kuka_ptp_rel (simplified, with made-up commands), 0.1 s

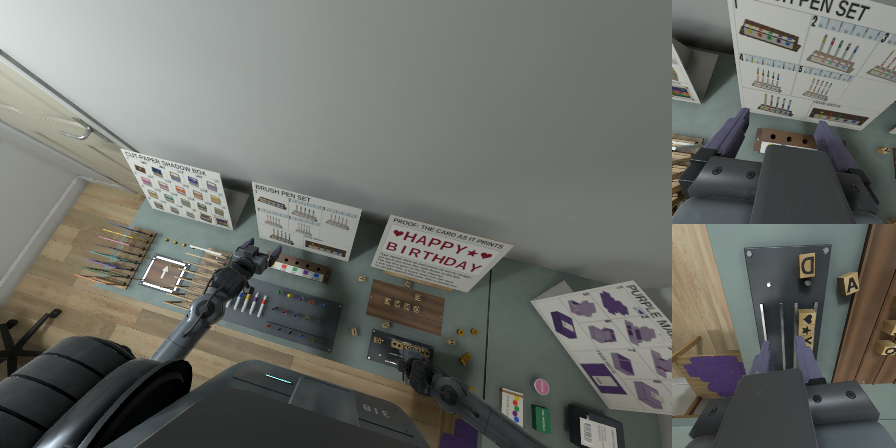R joints -13 58 -69 106 -8 -48 -14, 70 -283 65, 0 -1 -100, 99 15 0, 33. L joints -46 22 -1 123 1 -35 21, 312 300 229, 67 0 -74, 0 -100 0, 94. Torso joints 781. Base. Camera 210 14 1005, 30 8 -95, 26 -97 0

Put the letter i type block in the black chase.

R: PTP_REL {A1 1.22, A2 -3.16, A3 -0.73, A4 -0.18, A5 -0.40, A6 -2.93, A7 -2.01}
